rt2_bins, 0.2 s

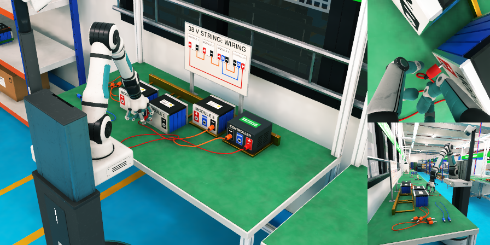R 489 213 52, 25 0 -97, -2 -100 0, 37, tips 0 -28 147, -17 8 94, 11 22 146, -13 23 147, -26 -8 108. Base. Camera -866 -1402 1394, 60 59 -54, 70 -71 1

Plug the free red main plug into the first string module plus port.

0 123 127 127 127 128 130 196 128 129 128 128 128 128 130 127 129 127 127 128 128 128 128 128 128 128
